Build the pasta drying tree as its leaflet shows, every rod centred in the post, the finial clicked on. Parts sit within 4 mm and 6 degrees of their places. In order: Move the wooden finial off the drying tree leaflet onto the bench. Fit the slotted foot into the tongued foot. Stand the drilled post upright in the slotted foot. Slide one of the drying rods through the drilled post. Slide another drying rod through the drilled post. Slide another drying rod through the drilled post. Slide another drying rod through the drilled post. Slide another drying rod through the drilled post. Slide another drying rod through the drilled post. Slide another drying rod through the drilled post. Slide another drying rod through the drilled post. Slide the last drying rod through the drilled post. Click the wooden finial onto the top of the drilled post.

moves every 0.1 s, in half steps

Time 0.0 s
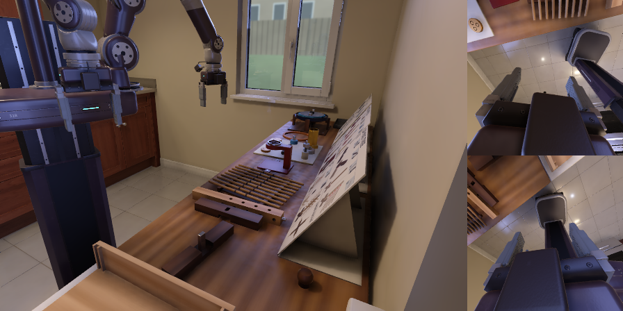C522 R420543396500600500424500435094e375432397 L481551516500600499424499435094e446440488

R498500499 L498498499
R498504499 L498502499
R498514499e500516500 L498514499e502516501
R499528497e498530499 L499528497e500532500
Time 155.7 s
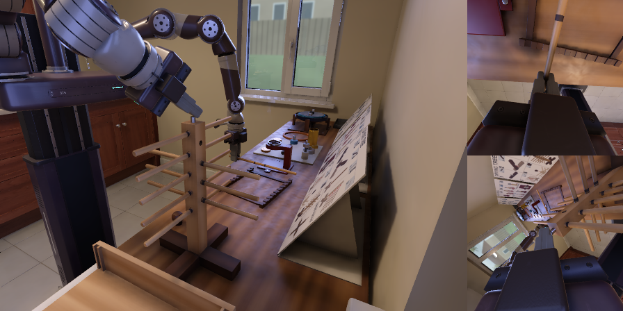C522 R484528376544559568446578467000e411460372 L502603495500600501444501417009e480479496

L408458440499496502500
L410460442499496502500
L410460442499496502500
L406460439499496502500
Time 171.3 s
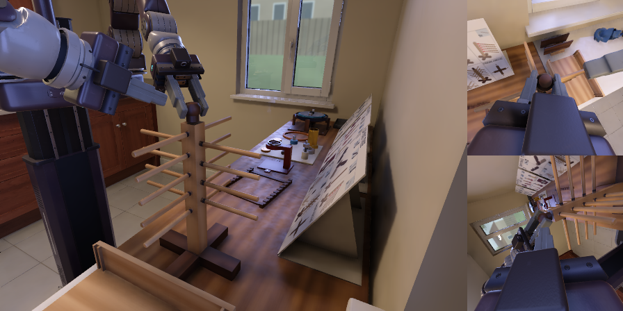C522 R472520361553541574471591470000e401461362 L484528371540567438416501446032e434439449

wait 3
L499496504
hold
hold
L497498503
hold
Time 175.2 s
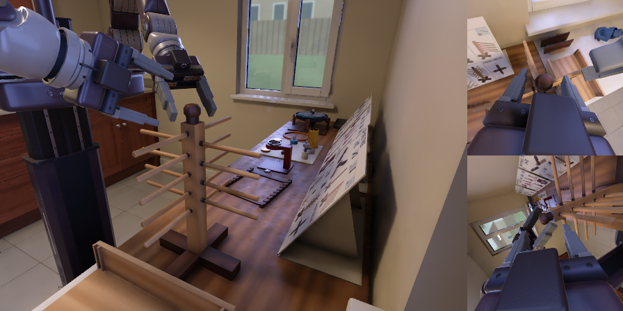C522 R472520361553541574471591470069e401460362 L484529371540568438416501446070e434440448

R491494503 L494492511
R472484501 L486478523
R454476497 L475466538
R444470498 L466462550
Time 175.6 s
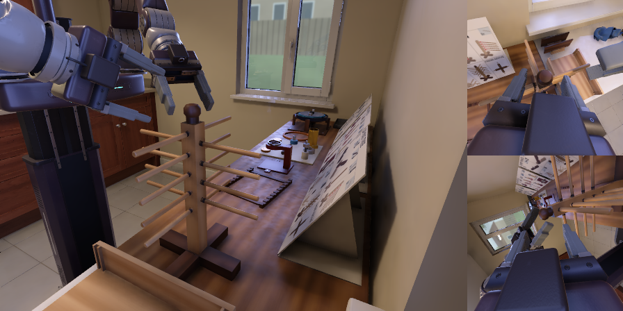C522 R467518360553541574471591470069e398456362 L481526375540568438416501446070e432436452

R439468499 L458464564
R442470497 L452472575
R448474497e484488499 L451478576e470456545
R459478497 L456484570
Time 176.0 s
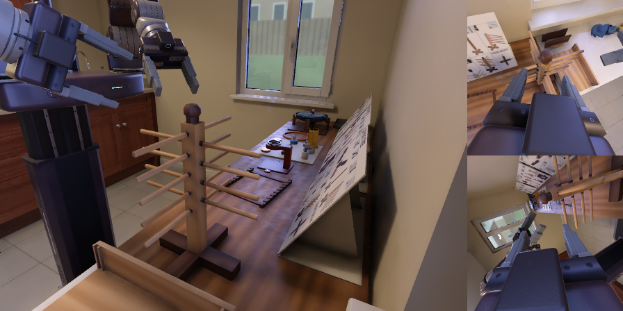C522 R456512359553541574472591470069e391449363 L472519389541567438416501446070e426426462

R473484499 L465488556
R487492502 L473492544
L484494528
L493498515
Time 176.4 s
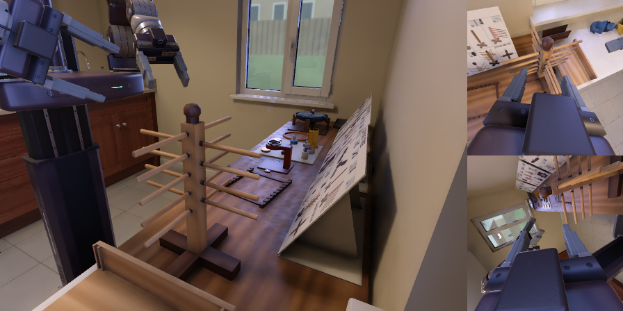C522 R452510358553541574472591470069e389448363 L466517398540567438416501446070e422422468

L498498506
hold
hold
hold
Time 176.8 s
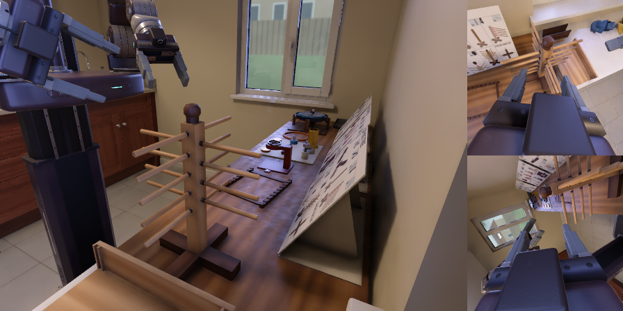C522 R452510358553541574471591470069e389448363 L466517398540568438416501446070e421421469

hold
hold
hold
hold
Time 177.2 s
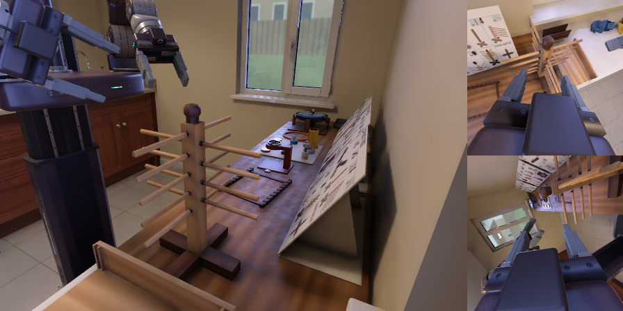C522 R452510358553541574471591470069e389448363 L466517398540568439416501446070e421421469

hold
hold
hold
hold
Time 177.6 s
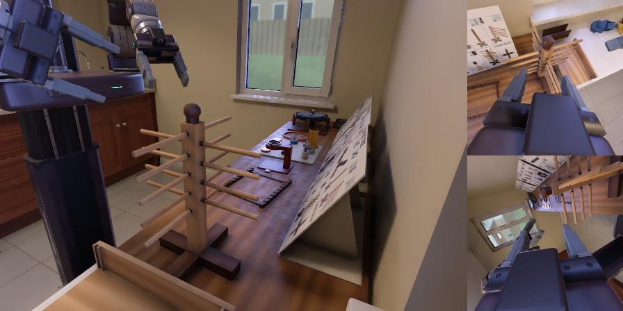C522 R452510358553541574471591470069e389448363 L466517398540568439416501446070e421421469

done
